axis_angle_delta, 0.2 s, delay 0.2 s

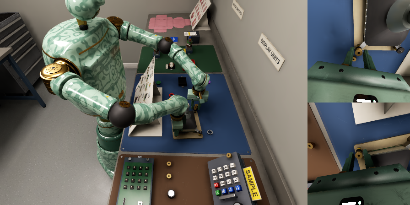R 498 -94 60, 0 0 -100, -33 94 0, 28. L 570 107 60, 0 0 -100, -99 -11 0, 28. Base. Camera 597 -643 848, -25 65 -71, 95 31 -5

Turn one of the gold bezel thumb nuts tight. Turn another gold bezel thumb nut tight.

right position: 0.0 0.0 0.0; rotation: 0.00 0.01 1.00 39.6
left position: 0.0 0.0 -0.1; rotation: 0.00 0.00 1.00 37.8
base: 0.0 0.0 0.0
